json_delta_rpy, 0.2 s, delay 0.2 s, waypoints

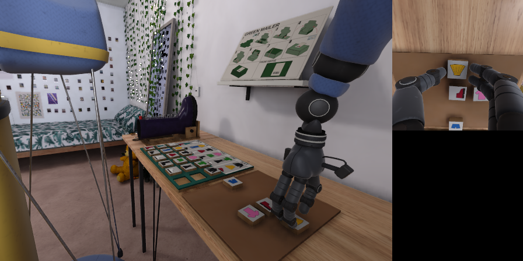R 440 -607 789, 0 0 -100, -98 21 0, 51, tips 0 -38 176, 15 36 178, -15 37 178. Camera -17 -719 1083, 66 71 -23, 74 -68 4

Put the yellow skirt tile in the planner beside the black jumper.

{"arm": {"position": {"x": 0.0, "y": 0.0, "z": -16.0}, "rotation": {"roll": -0.1, "pitch": -0.1, "yaw": -0.3}, "grip": 0.33, "thumb": {"thumb_x": 0.0, "thumb_y": -0.2, "thumb_z": 0.0}, "index": {"index_x": 0.0, "index_y": -0.3, "index_z": 0.0}, "middle": {"middle_x": 0.0, "middle_y": 0.2, "middle_z": 0.0}}}
